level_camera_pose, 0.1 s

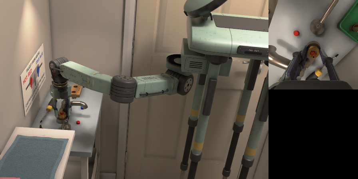R -289 905 1347, 0 100 0, -84 0 -54, 42. Camera 954, 3 49 87, 100 -6 0
R428726587500600500416500446042

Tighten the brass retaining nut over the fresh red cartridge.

hold
